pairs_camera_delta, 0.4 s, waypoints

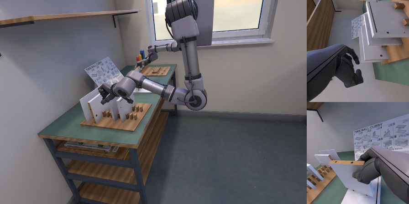R -132 -275 1493, -15 89 -42, -98 -9 15, 10, tips 15 33 124, 22 59 125, 5 57 125, -12 56 122, -29 52 109. L -283 -9 918, -75 58 30, 18 63 -76, 6, tips 16 -31 108, 22 -62 110, 5 -43 74, -11 -40 66, -27 -38 59. Base. Camera 1417, -11 -88 -47

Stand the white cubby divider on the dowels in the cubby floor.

R: position x=+2 y=+2 z=+1 rotation rx=-0.1 ry=+0.0 rz=+0.0 grip=-10 thumb thumb_x=+3 thumb_y=+36 thumb_z=-18 index index_x=-2 index_y=-20 index_z=-10 middle middle_x=+0 middle_y=-12 middle_z=-7 ring ring_x=+0 ring_y=-4 ring_z=-1 little little_x=+0 little_y=-2 little_z=+0 | L: position x=+0 y=+0 z=+0 grip=+1 thumb thumb_x=+0 thumb_y=+1 thumb_z=+0 index index_x=+0 index_y=+0 index_z=+0 middle middle_x=+0 middle_y=+0 middle_z=+0 ring ring_x=+0 ring_y=+0 ring_z=+0 little little_x=+0 little_y=+0 little_z=+0 | base forward=+0 left=+0 turn_left=+0.0
